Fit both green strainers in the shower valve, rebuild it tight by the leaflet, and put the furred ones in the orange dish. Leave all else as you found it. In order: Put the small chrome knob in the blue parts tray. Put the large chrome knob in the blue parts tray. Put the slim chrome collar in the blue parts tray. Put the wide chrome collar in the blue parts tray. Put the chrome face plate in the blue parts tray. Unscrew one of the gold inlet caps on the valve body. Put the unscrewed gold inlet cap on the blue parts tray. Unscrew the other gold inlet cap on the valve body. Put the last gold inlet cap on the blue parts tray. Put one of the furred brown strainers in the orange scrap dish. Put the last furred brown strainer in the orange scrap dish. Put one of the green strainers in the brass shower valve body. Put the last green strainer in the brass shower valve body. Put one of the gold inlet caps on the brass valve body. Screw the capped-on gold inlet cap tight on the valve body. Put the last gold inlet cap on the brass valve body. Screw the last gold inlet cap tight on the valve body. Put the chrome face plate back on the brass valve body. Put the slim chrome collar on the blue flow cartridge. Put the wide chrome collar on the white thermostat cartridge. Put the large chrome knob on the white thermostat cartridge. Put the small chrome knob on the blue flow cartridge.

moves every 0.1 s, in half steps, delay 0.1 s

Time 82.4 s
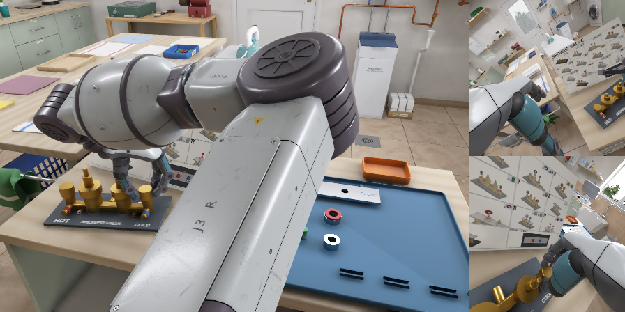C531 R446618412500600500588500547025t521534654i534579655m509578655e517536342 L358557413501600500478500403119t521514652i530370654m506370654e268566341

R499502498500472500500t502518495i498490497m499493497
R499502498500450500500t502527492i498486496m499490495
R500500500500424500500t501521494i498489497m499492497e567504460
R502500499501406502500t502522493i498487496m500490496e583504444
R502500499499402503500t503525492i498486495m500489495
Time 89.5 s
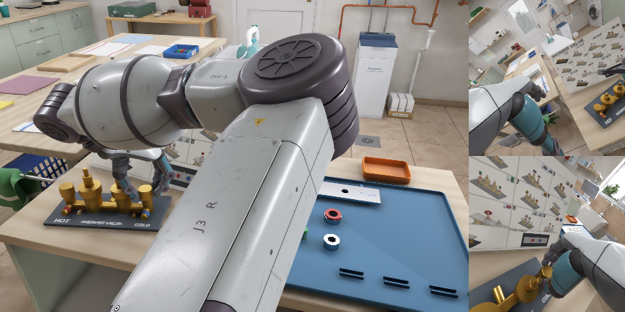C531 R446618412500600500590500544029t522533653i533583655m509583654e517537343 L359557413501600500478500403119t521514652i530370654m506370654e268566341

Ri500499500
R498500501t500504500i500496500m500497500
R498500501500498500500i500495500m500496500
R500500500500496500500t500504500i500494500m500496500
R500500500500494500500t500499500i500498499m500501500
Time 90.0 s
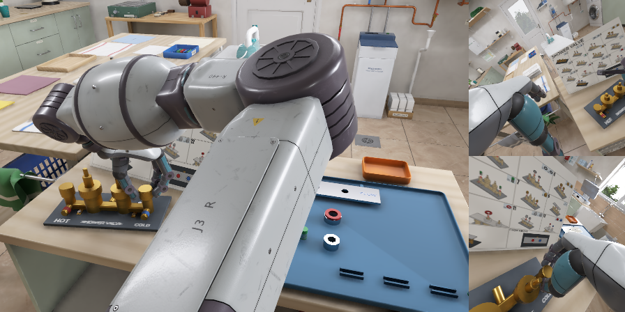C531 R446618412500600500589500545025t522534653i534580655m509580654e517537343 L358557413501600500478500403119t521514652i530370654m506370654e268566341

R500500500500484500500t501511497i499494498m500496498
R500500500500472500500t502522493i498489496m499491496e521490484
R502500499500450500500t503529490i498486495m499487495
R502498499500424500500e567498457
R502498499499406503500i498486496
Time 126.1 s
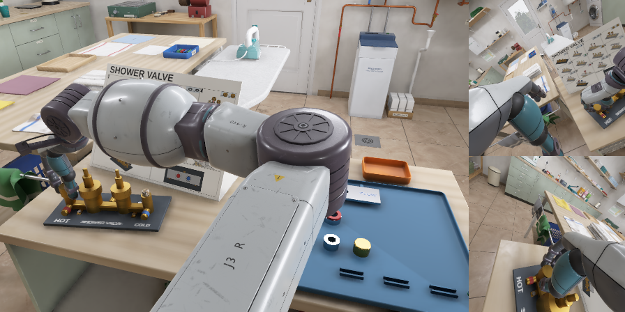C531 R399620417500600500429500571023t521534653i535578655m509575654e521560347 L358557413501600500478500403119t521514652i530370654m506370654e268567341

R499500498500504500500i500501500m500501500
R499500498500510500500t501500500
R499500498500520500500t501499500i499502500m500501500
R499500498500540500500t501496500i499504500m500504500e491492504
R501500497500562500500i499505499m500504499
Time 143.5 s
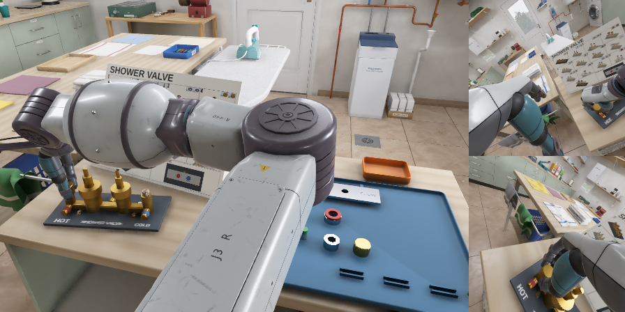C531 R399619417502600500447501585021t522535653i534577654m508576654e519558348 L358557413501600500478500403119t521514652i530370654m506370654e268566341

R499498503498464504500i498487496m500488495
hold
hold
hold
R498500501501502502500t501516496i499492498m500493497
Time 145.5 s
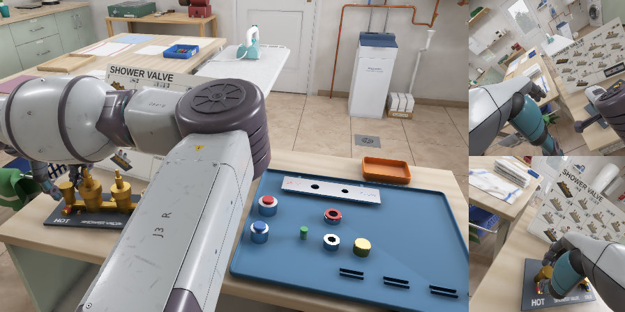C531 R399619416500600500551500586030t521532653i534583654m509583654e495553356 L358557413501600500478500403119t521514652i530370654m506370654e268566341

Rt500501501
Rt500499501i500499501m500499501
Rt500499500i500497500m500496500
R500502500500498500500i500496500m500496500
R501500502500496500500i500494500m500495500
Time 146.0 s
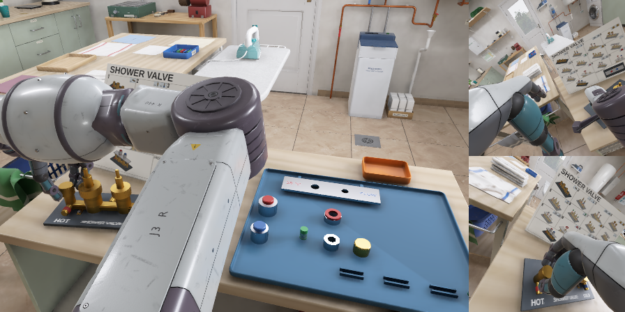C531 R399619416500600500551500586029t521531653i534581655m509580654e495553356 L358557413501600500478500403119t521514652i530370654m506370654e268566341

R501500502500490500500m500496500
R500500500500476500500i500501500m500496500
R499502498500456500500t500503500i500498500m500499500e544500486
R500500500498428501500t501514497i499492498m500495498
R500500500498406501500t502521495i498488497m500491496e586518471
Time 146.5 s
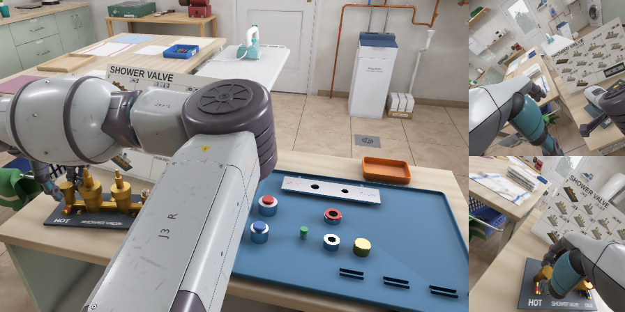C531 R399619416501600500528500596025t521532653i534579655m509577655e503553354 L358557413501600500478500403119t521514652i530370654m506370654e268566341

R500500500499400503500t502524493i498487496m500489495
R500500500499404503500t502525492i498486495m499488494e573516470
R501500502499414503500t502526491i498485494m499487494e551510477
R498500501499422503500i497485495
R499498503498436504500
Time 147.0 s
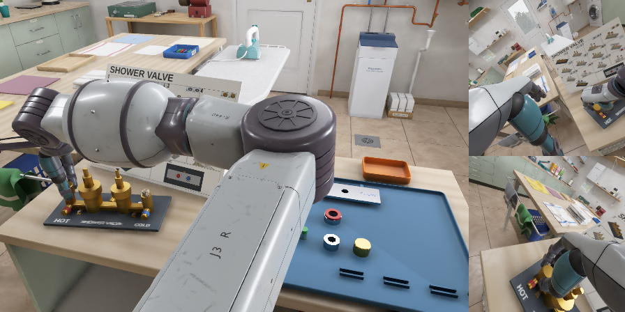C531 R399619417502600500448501585021t522535653i534577654m509576654e519558348 L358557413501600500478500403119t521514652i530370654m506370654e268566341

R501498502498462504500
hold
hold
hold
Rt501517495i499490497m500492497
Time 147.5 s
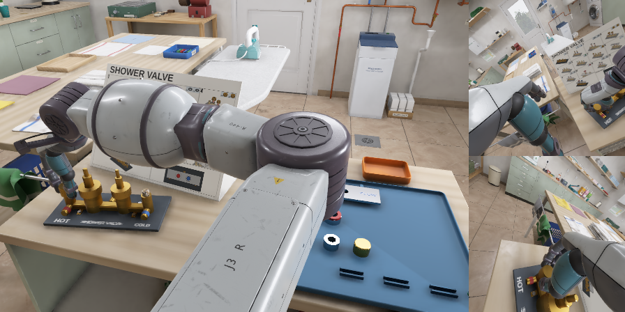C531 R399619417500600500429500571021t522535652i534577655m509575654e521561347 L358557413501600500478500403119t521514652i530370654m506370654e268566341

R500498500500502500500t500504499i500498499m500498499
R500498500500504500500t500499500i500501500m500501500
R500500500500506500500
R500500500500514500500i499501500m500501500e499484498
R500500500500526500500t500500499
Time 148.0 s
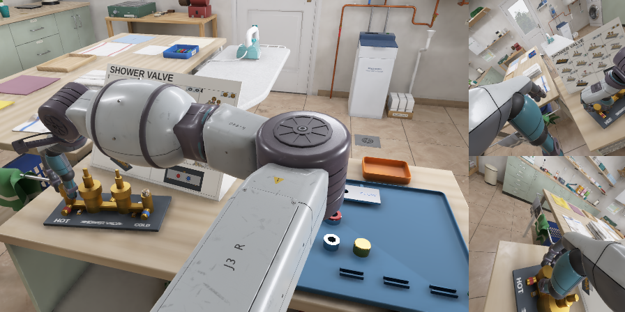C531 R399619417500600500435500576026t522532653i534579655m509577654e520560347 L358557413501600500478500403119t521514652i530370654m506370654e268566341

R499500498500550500500t500498500i500503500m500503500e487492506
R501500497500572500500
R501500497502586499500m500502499
R500498500501596497500e431462525
R499498498501604497500t500501500i500502500m500503500
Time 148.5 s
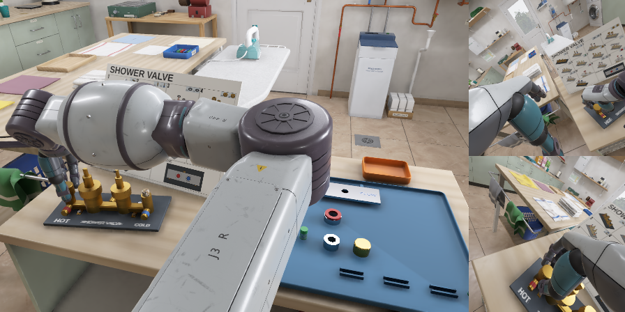C531 R399619417499600499492501600030t522530653i534582655m509580653e511555351 L359557413501600500478500403119t521514652i530370654m506370654e268566341

R499500498502608496500t500502500e397470535
R499500498502592496500i500501500m500502501
R500498500501552494500
R500500500500518496500
hold
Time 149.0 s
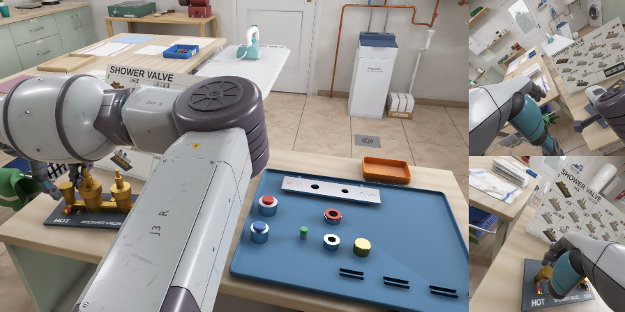C531 R399619417500600500552500586031t522531653i534583655m509583654e495552356 L358557413501600499478500403119t521514652i530370654m506370654e268566341

hold
R502502499t500499500i500496499m500498500
R500502500500498500500i500494499m500495500
R500502500500494500500i500494500
R500500500500490500500m500495500
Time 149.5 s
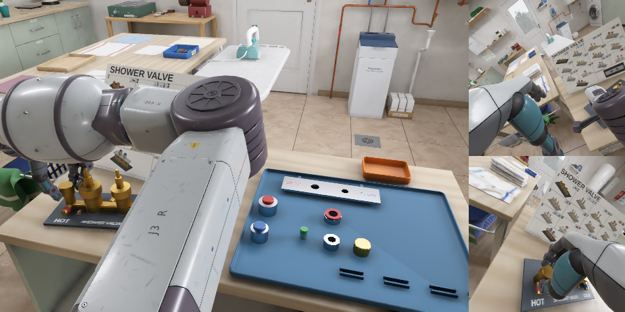C531 R399619416500600500550500587028t522531653i534579654m509579654e495552356 L358557413501600500478500403119t521514652i530370654m506370654e268566341

R502500499500480500500i500502500m500495500
R500500500498466501500m500495500e531496489
R500502500498436501500t500505500i499495499m500498499
R497500499498410501500t501514497i498490498m500495497e586512471
R500502500498400501500t502522494i498486496m500491495
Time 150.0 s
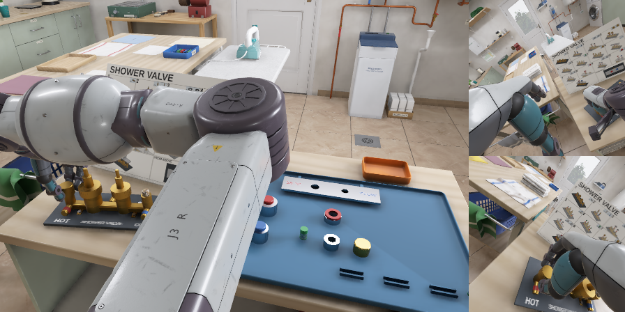C531 R399619417501600499507500600023t522533653i534578655m509576654e506553352 L358557413501600500478500403119t521514652i530370654m506370654e268566341

R498500501499402503500t502525492i498485495m499488494e576520470
R498500501499410503500t502525492i498484495e559512474
R498500501499420503500
R498500501499430503500
R500500500499454506500
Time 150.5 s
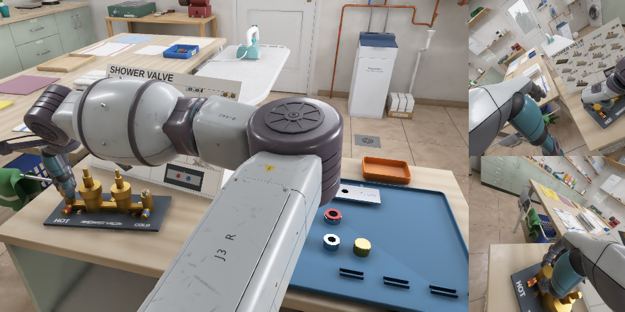C531 R399619417502600500435501576021t521535652i534577654m508575653e519559348 L358557413501600500478500403119t521514652i530370654m506370654e268566341

hold
hold
R498500501500500500500
hold
hold
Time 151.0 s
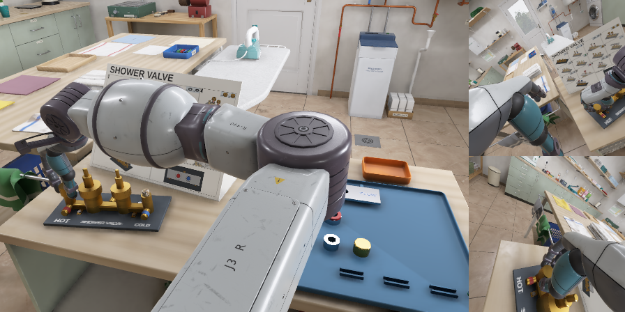C531 R399619417500600500429500571021t521534652i534577654m508575653e521561347 L358557413501600500478500403119t521514652i530370654m506370654e268566341

R500500500t502521494i498488496m500491496
R500500500499502498500t501508498i499496499m500497499
R500500500499504498500t500499500i500501500m500501500
R500500500500506500500e497486499
R500500500500514500500i500501500e497486499
R500500500500526500500t501500500m500501500
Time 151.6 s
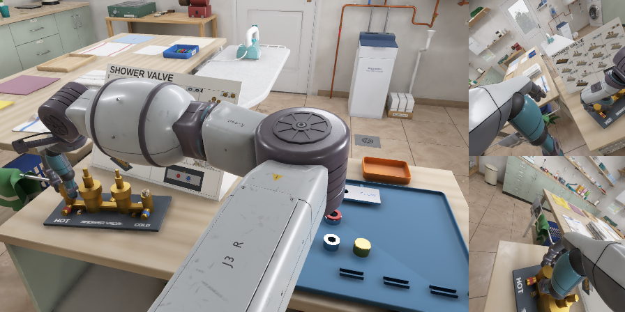C531 R399619417500600499435501576025t521532653i535579655m508577654e520559347 L358557413501600500478500403119t521514652i530370654m506370654e268566341

R501500497500548500500t500498500i500502500m500502500e487494506
R501500497502570499500i500502500
R501500497502584499500i500502500
R500498500502594499500t500500499m500501499e432462524
R499500498501602497500t500502500i500502500m500503500
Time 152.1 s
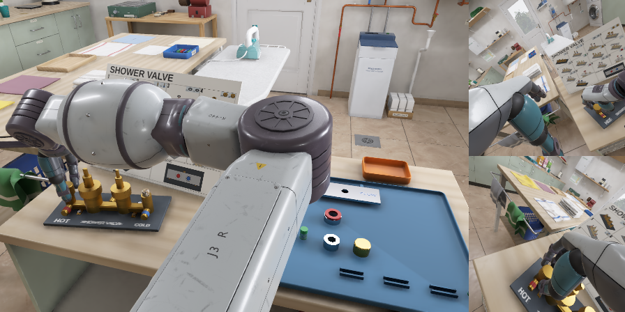C531 R399619416499600499490501600029t521531652i535581655m508579654e512555351 L359557413501600500478500403119t521514652i530370654m506370654e268566341

R499498498501606497500m500503500e399474536
R499498498502596496500i499501500m501503501
R500498500501558494500i499501500
hold
hold
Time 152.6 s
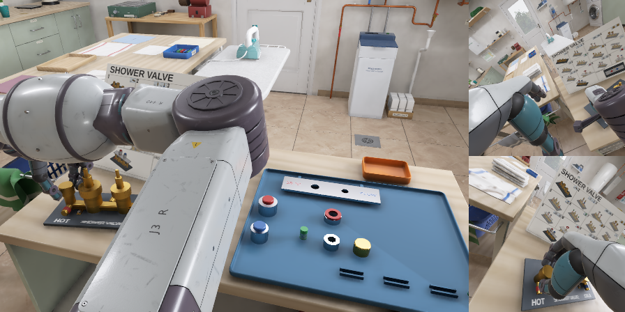C531 R399619416500600500551500586030t521532653i534583655m509582654e495552356 L358557413501600499478500403119t521514652i530370654m506370654e268566341

hold
Rt501499501i500497500m500498501
R500502500500498500500i500494500m500495501
R500502500500496500500m500495500
R500500500500492500500i500494500m500494500e508492495
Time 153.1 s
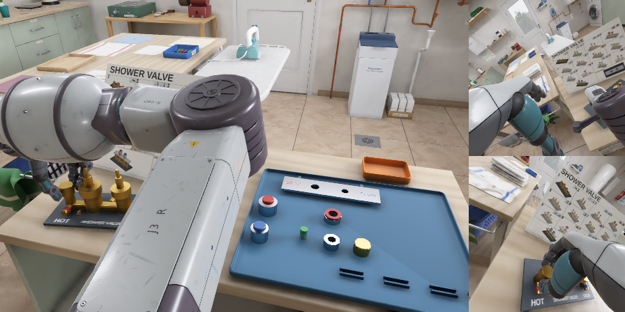C531 R399619416500600500550500587027t522531654i534579655m509578655e495552356 L358557413501600500478500403119t521514652i530370654m506370654e268566341

R500500500500480500500i500500499m500494499
R499500498500464500500m500497499
R499500498498436501500t500513497i499493498m500495497e562506482
R497500499498410501500t502524494i498487497m499491496
R498498501499400503500t502530490i498483495m499487493e588526470
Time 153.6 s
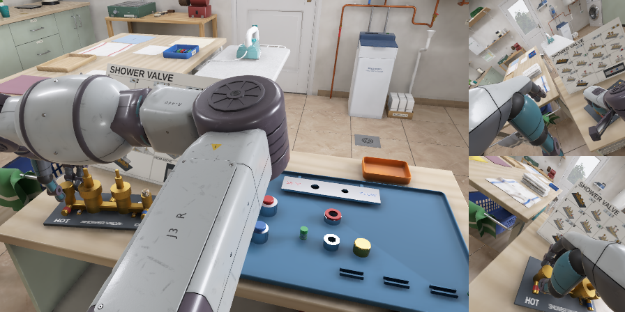C531 R399619416502600499508501600022t522534653i534578655m509575654e506552352 L358557413501600500478500403119t521514652i530370654m506370654e268566341

R500500500499402503500m499486494e576520470
R498498501499410503500i497483495e558512475
R498498501499420503500
R498498501498428504500t503528491
R498498501498454504500
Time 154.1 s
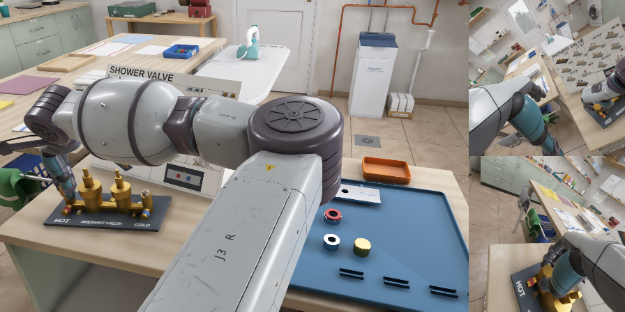C531 R399619417502600500435501576021t521535653i534577655m508575654e520558347 L358557413501600500478500403119t521514652i530370654m506370654e268566341

R500500500499482503500e508510497
Rt503527492i498485495m500488495
Rt502520494i498488496m500491496
Rt501516496i498490497m500493497
Rt501506499i499496499m500497499
R499500498500502500500t500501500i500501500m499500500
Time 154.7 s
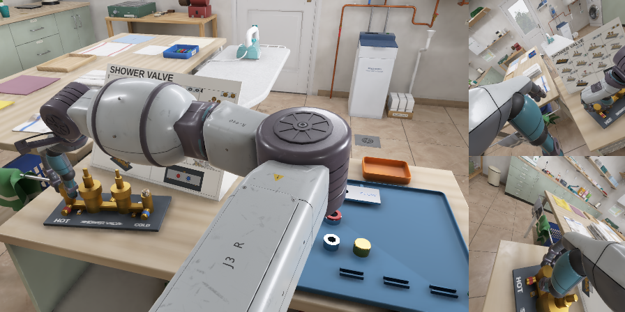C531 R399619417500600500429500571022t521534653i534577655m509575654e521560347 L358557413501600500478500403119t521514652i530370654m506370654e268566341

R500500500500504500500t500500499
R500500500499506498500t500500499i500501500m500501500
R500500500499514498500i500501500
R499500498500524500500t500498500i499503500m500503499
R501500497500546500500t500497500i499506499m500507499e490492504
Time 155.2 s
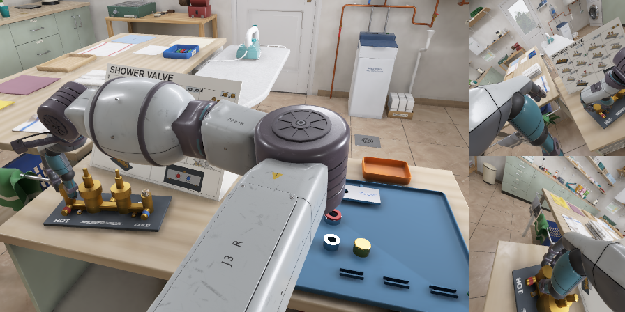C531 R399619417501600500435501576026t521532653i535579655m508577655e520558347 L358557413501600500478500403119t521514652i530370654m506370654e268566341

R501500497500568500500m500508499
R500498500502582499500t501500500i500502499m501505500
R500498500502592499500t500502500m501501500e434460523
R499500498501600497500t500503501m500499501
R499498498501606497500i500499501e402472532
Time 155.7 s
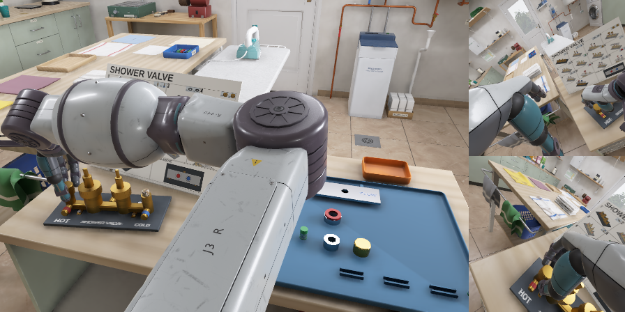C531 R399619416499600499497501600033t521531653i534584654m509584654e508552352 L358557413501600500478500403119t521514652i530370654m506370654e268566341

R499500498502600496500
R500500500501562494500t500501500
R500500500500524496500
hold
hold
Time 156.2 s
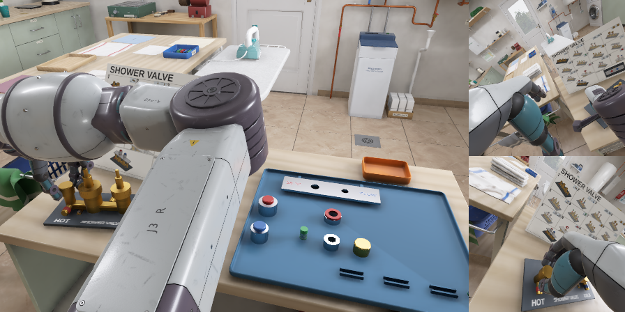C531 R399619416500600500552501586031t521532654i534583655m509583655e494551356 L358557413501600499478500403119t521514652i530370654m506370654e268566341

hold
Rt500502500i500498500m500499500
R501502502500498500500i500495500m500496500
Ri500493500m500495500
R500500500500496500500i500493500m500495500
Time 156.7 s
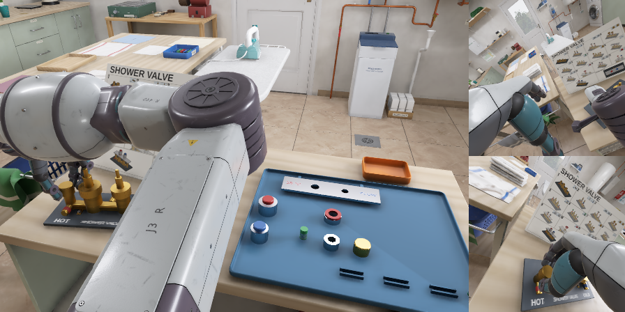C531 R399619416500600500551500586028t521532654i534580655m509581655e494551356 L358557413501600500478500403119t521514652i530370654m506370654e268566341

R500500500500492500500i500498499m500494499
R500502500500480500500m501495500e519492493
R500502500500464500500t500502499m501495500
R500500500500436500500t501513497i499492498m500497498
R498502501498410501500t501521494i498488497m499494496e587518473
